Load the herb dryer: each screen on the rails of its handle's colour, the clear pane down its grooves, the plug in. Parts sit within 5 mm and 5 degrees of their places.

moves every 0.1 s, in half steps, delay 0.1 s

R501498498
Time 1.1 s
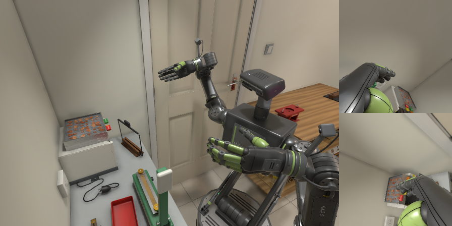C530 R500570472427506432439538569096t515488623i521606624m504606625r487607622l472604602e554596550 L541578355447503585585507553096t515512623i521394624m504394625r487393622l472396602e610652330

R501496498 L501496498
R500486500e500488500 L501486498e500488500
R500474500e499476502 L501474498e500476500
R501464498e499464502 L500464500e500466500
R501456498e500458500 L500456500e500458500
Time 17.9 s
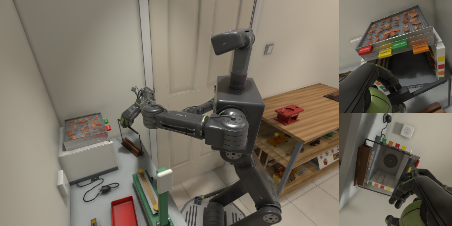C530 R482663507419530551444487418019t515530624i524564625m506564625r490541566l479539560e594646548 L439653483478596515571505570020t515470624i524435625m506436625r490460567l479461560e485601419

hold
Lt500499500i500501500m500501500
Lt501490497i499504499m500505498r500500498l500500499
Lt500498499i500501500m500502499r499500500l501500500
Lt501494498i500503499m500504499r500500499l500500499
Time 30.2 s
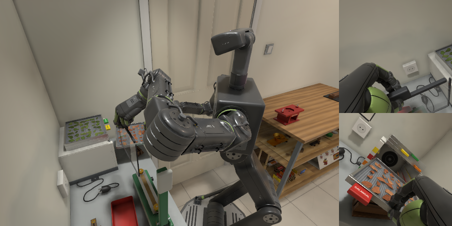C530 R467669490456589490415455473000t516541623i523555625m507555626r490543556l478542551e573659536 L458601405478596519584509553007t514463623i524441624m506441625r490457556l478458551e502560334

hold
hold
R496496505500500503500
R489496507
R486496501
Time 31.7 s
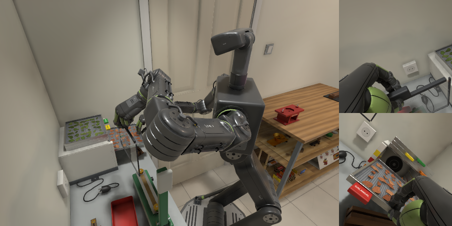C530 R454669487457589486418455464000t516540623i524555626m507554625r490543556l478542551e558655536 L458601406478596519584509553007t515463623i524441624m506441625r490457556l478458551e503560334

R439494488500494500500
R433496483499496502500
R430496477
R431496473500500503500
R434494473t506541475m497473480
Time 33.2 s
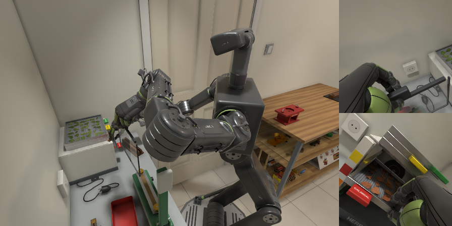C530 R419670475457589484420455461004t515538624i524557626m506557626r490543556l478542551e528648519 L458601405478596519584509553007t516463624i524441624m506442625r490457556l478458551e503560334

Rt500492500i500508499m500508499r500498503l501498502
R503500503t500492500r500497504l500499503
Rt500496501i500503500m500504500r500498506l500499504
R503498503r500499504l500499503
R503490503497500497500m500499500l501498504
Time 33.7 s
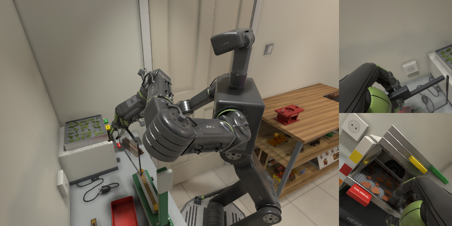C530 R419670475458589484420455460019t515530624i524564625m506564626r490540561l478541554e528648519 L458601405478596519584509553007t516463624i524441624m506442625r490457556l478458551e503560334

R505482504493500496500r500500502
R525484508489500507500r500500502l501499504
R552492507487500518500r500500502l500500502
R576504494486500525500r500500502
R585510478487500528500r500500502
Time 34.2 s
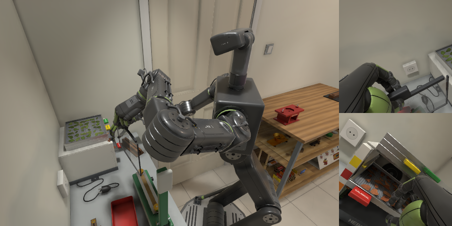C530 R425668476451584478424446465018t515530625i524563625m506564625r490540564l479539559e539654523 L458601405478596519584509553007t516463624i524441624m506442625r490457556l478458551e503560334

R574522466487500528500
R555530460485500527500
R529528469486498525500
R506520481488498524500
R485512487490500521500
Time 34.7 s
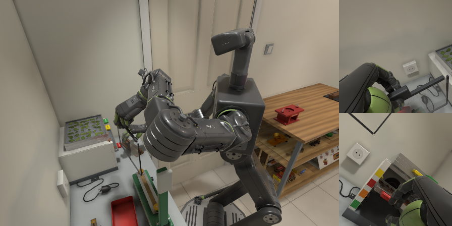C530 R439674467432566469440425472018t515530625i524563625m506564625r490540566l478539559e554663520 L458601405478596519584509553007t516463624i524441624m506442625r490457556l478458551e503560334

R473504485491500516500
R463498482495500509500
R457496479 Lt501484494
R457496476
R460498479
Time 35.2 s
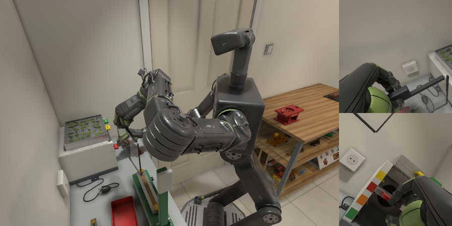C530 R428675461426558466448418476017t515530625i524563625m506563625r490540566l478539559e543660516 L458601405478596519584509553007t516463624i524441624m506442625r490457556l478458551e503560334

R462496483
R466496484
R475496489
R487498494
R497498497
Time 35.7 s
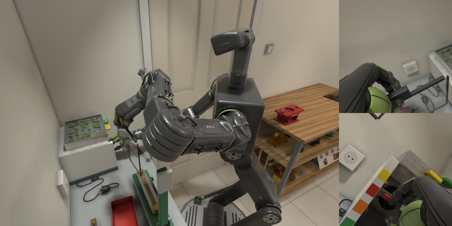C530 R420675458426558466448418476016t515530625i523562625m506562625r490540566l478539559e535657513 L458601405478596519584509553007t515463623i524441624m506442625r490457556l478458551e503560334

R500498497
Ri500503501m500503501
hold
R503498500t500499500i501505501m500505501
R512494505i501506501
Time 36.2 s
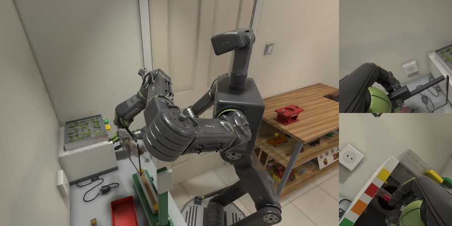C530 R419675458426558466448418476016t515530625i523561625m506561624r490540566l478539559e535657512 L458601405478596519584509553007t515463623i524441624m506442625r490457556l478458551e503560334

R523490509i501506501m500505502
R541486519i500502501m500502501
R552478528501500498500i500499500m500499500
R548454533505500488500i500497499m500498499
R533430536510500479500
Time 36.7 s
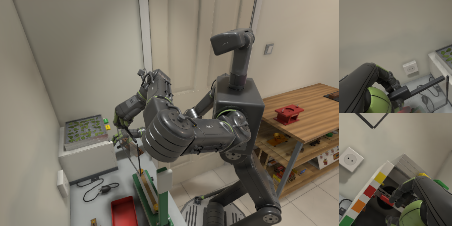C530 R429669463428561467445421474021t515529625i524565626m506565626r490540566l478539559e545661517 L458601405478596519584509553007t515463623i524441624m506442625r490457556l478458551e503560334

R511418533514500475500
R492414528515500473500
R485414524515500470500
R485414524515500470500
R486416522515500470500
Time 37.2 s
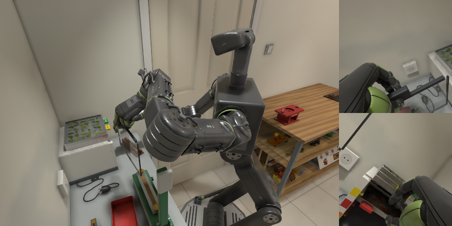C530 R429650470444579474428439467020t515529625i524564625m506565625r490540566l478539559e534652521 L458601405478596519584509553007t515463623i524441624m506442625r490457556l478458551e503560334

R483420520515500470500
R465436507515500470500
R448454493515500470500
R443476480512500476500
R447492476511500483500 Lt500484494i498507498m500508496
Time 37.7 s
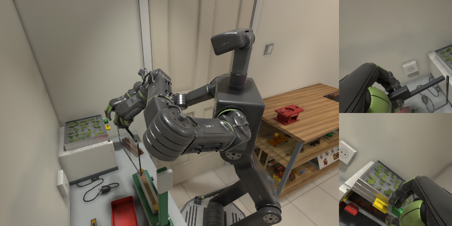C530 R420633472469594485415465460020t515529625i524564625m506565625r490540566l478539559e513631517 L458601405478596519584509553007t515463623i524441624m506442625r490457556l478458551e503560334

R460500479508500488500
R475500489504502493500
R490500497
hold
hold
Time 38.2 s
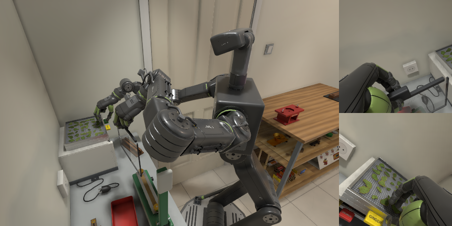C530 R412634468477597489412475459020t515529625i524564625m506565625r490540566l478539559e508624510 L458601405478596519584509553007t515463623i523441625m506442625r490457556l478458551e503560334

hold
hold
hold
R499506502
R497516500
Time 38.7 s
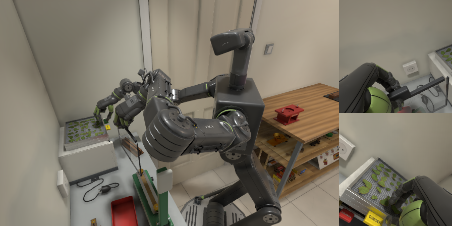C530 R412634468477597489412474459020t515529625i524564625m506565625r490540566l478539559e508624510 L458601405478596519584509553007t515463623i523441625m506442625r490457556l478458551e503560334

R497524500
R500526500
R502522501
R502514501
R503508503
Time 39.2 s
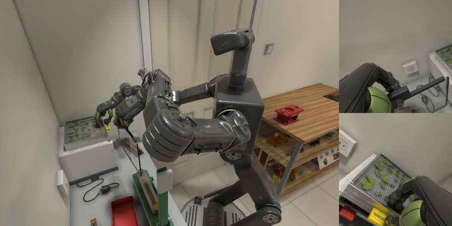C530 R411640468477597489412474459019t515530624i524564625m506565625r490540566l478539559e508626509 L458601405478596519584509553007t515463623i523441625m506442625r490457556l478458551e503560334

hold
Rt500503500i500496500m500495500
hold
Rt500503500i500496500m500495500
R503506500500498500500t500502500i500496500m500495500
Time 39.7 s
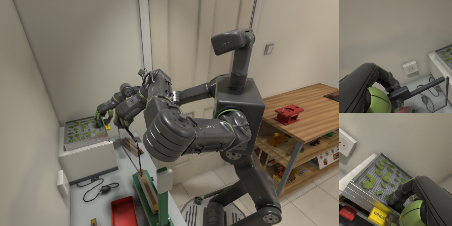C530 R411641468477597489412474459011t515535624i524561625m506561625r490540566l478539559e508626509 L458601405478596519584509553007t515463623i523441625m506442625r490457556l478458551e503560334

R504504501t500497501i500496500m500495500
R503504503500500500500i500496500m500495500
Ri500495500m500495500
Rm500497500
Ri499495500m500500499
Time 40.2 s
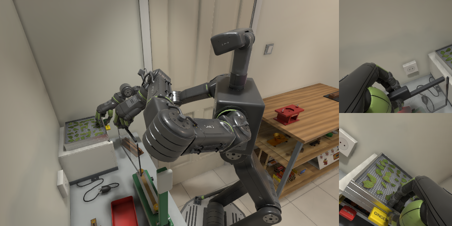C530 R410641468476597489413474459004t515535624i524555625m506555626r490540566l478539559e508626509 L458601405478596519584509553007t515463623i523441625m506442625r490457556l478458551e503560334

Rt501508497i498496498m500495497
Rt503527488i496488494m499486492r500500497l501501498
Rt506542475i495480488m498478487
R504502501t507544472i495477488m497477486r500500497l501501497
R504496501499500504500i496478488r500500497
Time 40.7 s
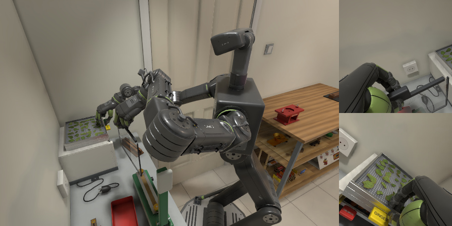C530 R411641468476597489413474459000t515538623i523553624m507553624r490540564l479540557e509627509 L458601405478596519584509553007t515463623i523441625m506442625r490457556l478458551e503560334

R506488502495500509500r500500497l500500498
R506478502491500516500m497478485r500500497l500500498
R506470502490500518500m497477485r500500497l500500498
R506472502491500516500
R505478504494500513500t507541474i495476487m497476484r500501497l500501498
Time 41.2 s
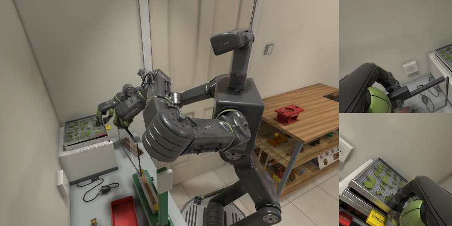C530 R411637468466593484416462460000t515539622i523554625m507553625r490540560l479540554e512631512 L458601405478596519584509553007t515463623i523441625m506442625r490457556l478458551e503560334

R505488504
hold
R503496500499500502500t506540475m497475483r499501499l500501498
hold
R506496502
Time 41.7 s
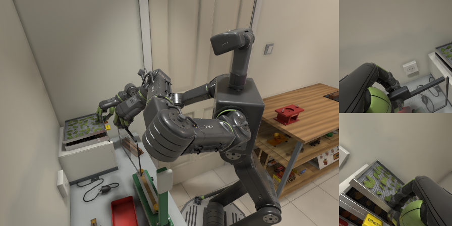C530 R411635468462591482418458461000t515540622i523554625m507554626r490542557l478542551e512632513 L458601405478596519584509553007t515463623i523441625m506442625r490457556l478458551e503560334

R516496506r500501499
R531496513
R548498520500502503500e529522537
R566498527
R581498532499502504500
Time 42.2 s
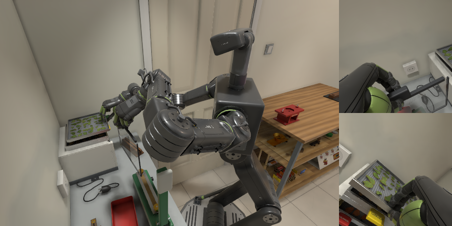C530 R418635471461591483418458462000t516540622i523554625m507554626r490542556l478542551e518637520 L458601405478596519584509553007t515463623i523441625m506442625r490457556l478458551e503560334

R586496534500502506500
R589498537502502504500
R589498537500502503500
R589498537500502503500
R589498537500502503500
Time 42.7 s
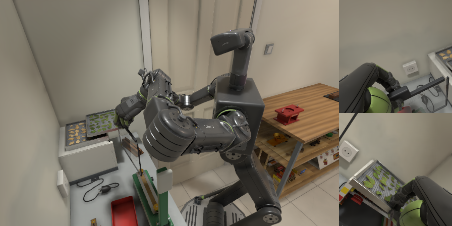C530 R441635480457589485419455463000t515540622i523554625m507554626r490542556l478542551e535645533 L458601405478596519584509553007t515463623i523441625m506442625r490457556l478458551e503560334

R589498537500504503500t506539476m497474482r500501500
R589500537500504503500
R587510537500502503500
R579524533500502503500
R558550521500504503500
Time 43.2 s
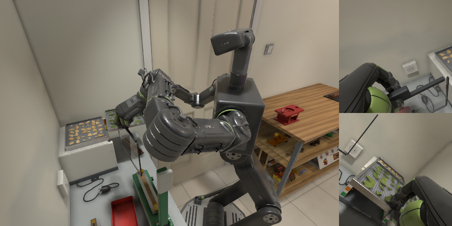C530 R465637489454588487419453465000t515540622i523554625m507554626r490543556l478542551e558647545 L458601405478596519584509553007t515463623i523441625m506442625r490457556l478458551e503560334

R532574509502506501500
R513588500
R504590495500504500500
R501590493499504502500
R502590494499504502500
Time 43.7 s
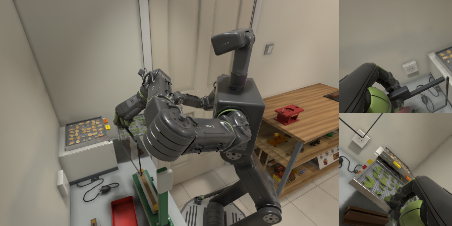C530 R471659491454588490418453468000t515540622i523554625m507554626r490543556l478542551e574655541 L458601406478596519584509553007t515463623i523441625m506442625r490457556l478458551e503560334

R505590494500504500500
R504588493502504501500
R498578493500504503500
R494564492499504502500
R488538490t505539477m497474481
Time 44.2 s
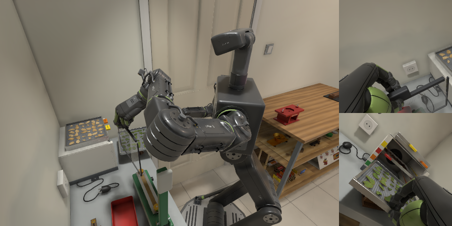C530 R470684489453588492416453472000t515540622i523554625m507554626r490543556l478542551e581662532 L458601405478596519584509553007t515463623i523441625m506442625r490457556l478458551e503560334

R483516489
hold
R498496499
hold
R502496501500500503500
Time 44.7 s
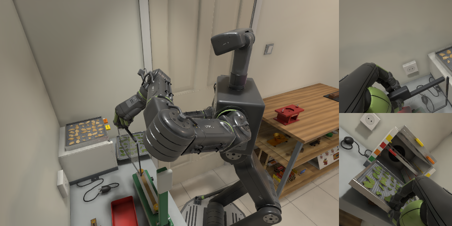C530 R467687487453588492416453472000t515540622i523554625m507554626r490543556l478542551e579663529 L458601405478596519584509553007t515463623i523441625m506442625r490457556l478458551e503560334

hold
hold
hold
hold
hold
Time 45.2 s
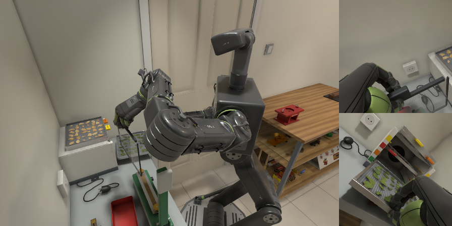C530 R467687488453588492417453472000t515540622i523554625m507554626r490543556l478542551e579663529 L458601405478596519584509553007t515463623i523441625m506442625r490457556l478458551e503560334

R500498500
hold
Rt505538477m497473480
hold
hold
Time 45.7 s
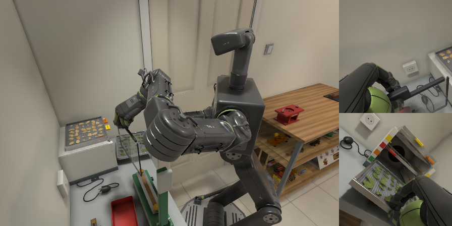C530 R467687488453588492417453472000t515540622i523554625m506554626r490543556l478542551e579663529 L458601405478596519584509553007t515463623i523441625m506442625r490457556l478458551e503560334

R496496505
R486494507
R483494501
R484496494
R487496491500496500500
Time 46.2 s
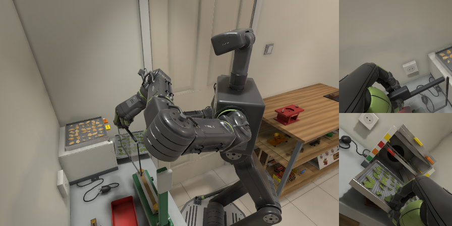C530 R464687488453588492417453472000t515540622i523554625m506554626r490543556l478542551e575663529 L458601406478596519584509553007t515463623i523441625m506442625r490457556l478458551e503560334

R488498492500490500500
R488498495499486502500
R487496497499488502500
R484496494500492503500
R478496492
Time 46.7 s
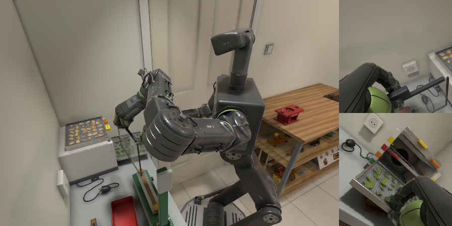C530 R460687486454588488419453464000t515540622i523554625m506553626r490543556l478542551e568659534 L458601406478596519584509553007t515463623i523441625m506442625r490457556l478458551e503560334

R468496491499496502500
R457496492500494500500
R447496492500494500500
R441498486499494502500
R435496481
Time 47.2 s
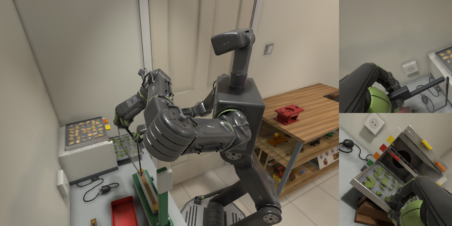C530 R448687484455588486421453461000t515540622i523554625m506553626r490543556l478542551e555657533 L458601405478596519584509553007t515463623i523441625m506442625r490457556l478458551e503560334

R432496479502498501500
R430496474t504537478m497473479
R434496473
R444498473
R456500478
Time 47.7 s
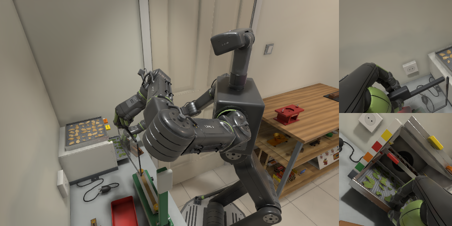C530 R429687477456588485421453460000t515539622i523554625m506554626r490543556l478542551e537653524 L458601405478596519584509553007t515463623i523441625m506442625r490457556l478458551e503560334

R462500483
R469502487
R478502492
R485502495t503529485i496482490m498478485
R493500499t501511497i499493498m499492496
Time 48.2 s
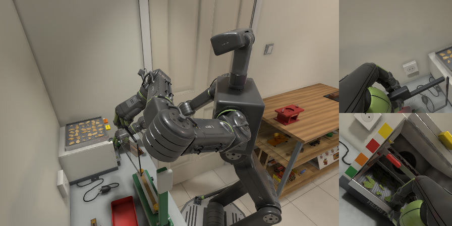C530 R420689473455588485421453460000t515539622i523554625m506554626r490543556l478542551e529649519 L458601405478596519584509553007t515463623i523441625m506442625r490457556l478458551e503560334

Rt500499500i500501500m500501500
Rt500497500i500503500m500503500
Rt499496499i500505499m500505499
Rt499492501i500508500m500509499r500498503l500498504
R504500501t499492501i500508500r500497504l500499503
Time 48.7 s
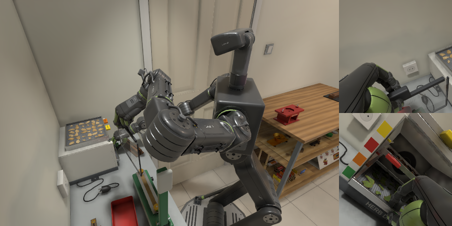C530 R419689473455588485421453460008t515535622i524558625m506558625r490543556l478542551e529649518 L458601405478596519584509553007t515463623i523441625m506442625r490457556l478458551e503560334

Rt500496501i500504500m500505500r500498506l501498506
R504496501t500499501m500501500
R505486504498502490500i500499500m500499500l500500503
R506478508494502482500r500500502l500500502
R520478517499502483500r500500502l500500502
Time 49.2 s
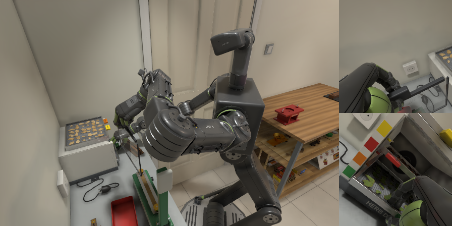C530 R419687473459590484419456461019t515530624i524563625m506564625r490541563l478540557e528648519 L458601405478596519584509553007t515463623i523441625m506442625r490457556l478458551e503560334

R539486528503504487500t500505500i500496500m500495500r500500503l501499502
R543492539503506490500
R536500544503506490500t500505500i500495500m500495500
R522510542505504488500t500504500i500496500m500496500
R513520534505504488500t501511496i499495498m500494497r500500499l500500499
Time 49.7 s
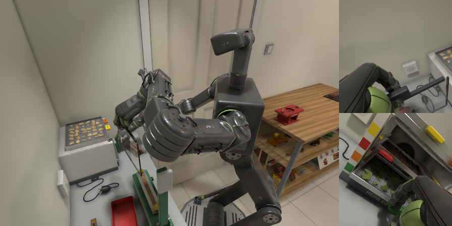C530 R428686482469594487413467464009t515535624i524559625m506558625r490541566l479539559e533648527 L458600405478596519584509553007t515463623i523441625m506442625r490457556l478458551e503560334

R502518520505504488500t500502500i500498500m500498500r500500501l500500501
R493510505505504488500t501512496i499494498m499494497r500500499l500500499
R480500493504504493500t503520491i498490496m499490495r500500497l500500498
R469496487504504495500t500501500i500499500m500499500r499500500l500501500
R463496479500502500500t500492503i501503502m501504503r500500502l500500501
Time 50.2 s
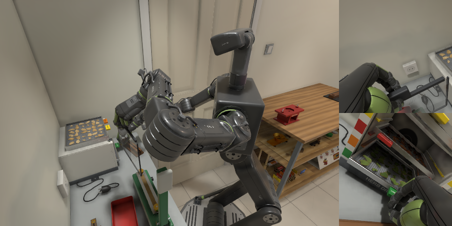C530 R426689485478597492409476466000t516546621i523553624m506551623r490540564l479539558e528646523 L458601405478596519584509553007t515463623i523441625m506442625r490457556l478458551e503560334

R460498479498500506500m501505503r500500502
R462500480497500513500m500505502r500500501
R463500482496500517500m500504501
R466500481492500522500
R469500484491500523500m500503501
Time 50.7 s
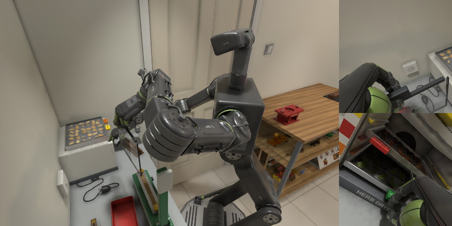C530 R414690479469594489411467467004t515537625i524556626m506556625r490540566l479539560e522644515 L458601405478596519584509553007t515463623i523441625m506442625r490457556l478458551e503560334

R481500489492500519500
R490498494494500513500
R497498497
R500498500500500503500i500501500
hold
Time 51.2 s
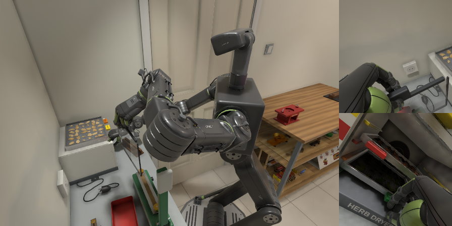C530 R410690477457589484416455469002t515537625i524555625m506554624r490540566l479539560e522645513 L459600405478596519584509553007t515463623i523441625m506442625r490457556l478458551e503560334

Ri500502500m501505502
R503498500t500495500i500508500m501511502
R515496505t500492500i500512500m501515502
R528492511i500514500m500517502
R545486518m500513501
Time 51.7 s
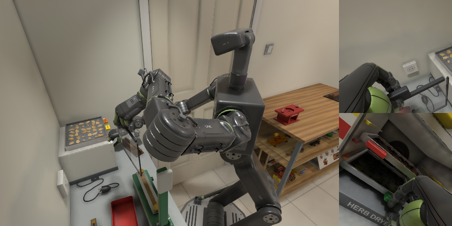C530 R411689478457589485417454469016t515532625i524563625m507564626r490540566l479539560e524647515 L458601405478596519584509553007t515463623i523441625m506442625r490457556l478458551e503560334

R556474524i500501500m500501500
R554450523500498497500i500497501m500495500
R542424515500496497500i500496501m500493500
R526406504500496497500i500497500m500495499
R511400496501496496500
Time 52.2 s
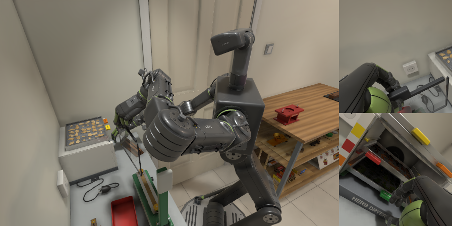C530 R423677483458589484417455468021t515529625i524565626m507566626r490540566l479539560e533649526 L458600405478596519584509553007t515463623i523441625m506442625r490457556l478458551e503560334

R504396493503494497500
R504396493503494497500
R506396492500494497500
R502400491501496496500
R483412483505496491500
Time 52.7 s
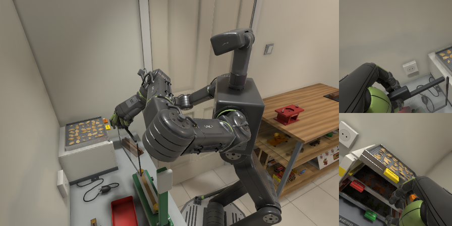C530 R424649480462591483417458463020t515529625i524564625m507564625r490540566l479539560e526639529 L458601405478596519584509553007t515463623i523441625m506442625r490457556l478458551e503560334

R461428475506496487500
R447458470507498485500 Lt500485494i500507497
R442486472507500485500
R456498478508500488500
R472498487505500494500
